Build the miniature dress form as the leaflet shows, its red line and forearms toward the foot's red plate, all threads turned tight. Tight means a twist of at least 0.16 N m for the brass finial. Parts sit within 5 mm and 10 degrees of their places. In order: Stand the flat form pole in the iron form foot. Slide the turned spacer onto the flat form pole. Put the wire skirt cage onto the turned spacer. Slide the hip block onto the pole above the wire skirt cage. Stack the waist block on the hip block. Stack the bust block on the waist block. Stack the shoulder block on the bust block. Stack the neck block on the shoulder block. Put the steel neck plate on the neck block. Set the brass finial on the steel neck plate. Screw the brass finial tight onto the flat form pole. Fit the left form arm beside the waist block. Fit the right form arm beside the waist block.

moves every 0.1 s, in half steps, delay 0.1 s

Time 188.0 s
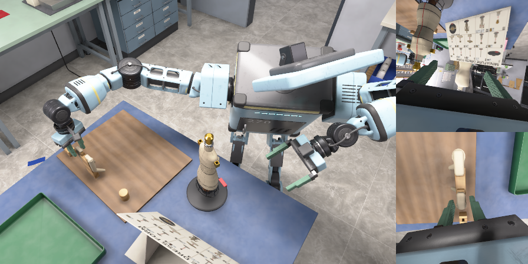C550 R379742422505600493449497414035e434687479 L559693366417546470534501406110e675643404

hold
hold
hold
hold
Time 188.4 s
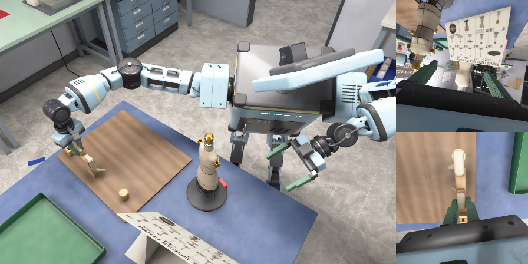C550 R379742422505600493449497414019e434687479 L559693366417546470534501406110e675643404

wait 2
R500488500
R498476501
R500468504
R505470509
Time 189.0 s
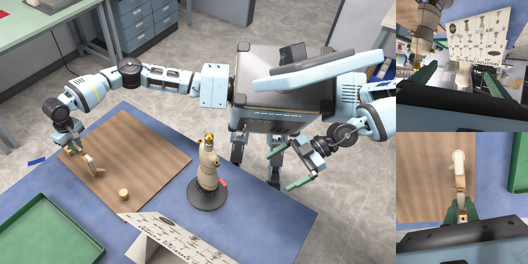C550 R379740422505600493449497414019e434686478 L559693366417546470534501406110e675643404

R516468528
R534468543
R561458545500504500500
R588450531502506499500e543430570
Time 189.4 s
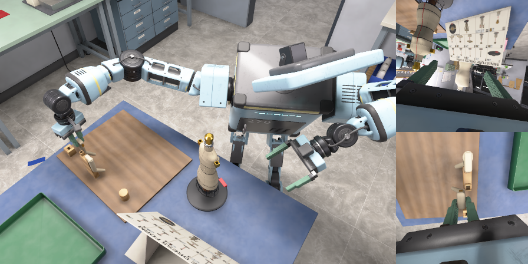C550 R381734426505600493449497414019e436679485 L559693366417546470534501406110e675643404

R604446505502508499500e544434554
R609446484502508499500
R612448476502508499500
R612448474502510499500
